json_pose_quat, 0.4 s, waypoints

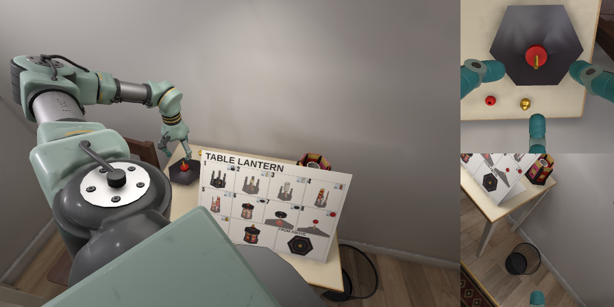R 380 -260 418, 34 78 -52, 92 -39 2, 142, tips 0 -82 147, 71 41 147, -71 41 147. L 257 616 132, -1 -1 -100, -92 38 0, 67, tips 0 41 146, 36 -21 146, -36 -20 147. Base. Head 52 47. Camera 72 64 715, 41 54 -73, 79 -61 0
{"right": {"position": [0.380, -0.260, 0.418], "rotation": [0.264, -0.725, -0.486, -0.410], "gripper": 0.142, "thumb": [0.000, -0.082, 0.147], "index": [0.071, 0.041, 0.147], "middle": [-0.071, 0.041, 0.147]}, "left": {"position": [0.257, 0.616, 0.132], "rotation": [0.005, 0.555, -0.832, 0.000], "gripper": 0.067, "thumb": [0.000, 0.041, 0.146], "index": [0.036, -0.021, 0.146], "middle": [-0.036, -0.020, 0.147]}, "base": [0.000, 0.000, 0.000], "head": [0.913, 0.821]}

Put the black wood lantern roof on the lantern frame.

{"left": {"position": [0.256, 0.615, 0.099], "rotation": [0.002, 0.555, -0.832, 0.001], "thumb": [0.000, 0.041, 0.147], "index": [0.035, -0.020, 0.146], "middle": [-0.035, -0.020, 0.146]}}
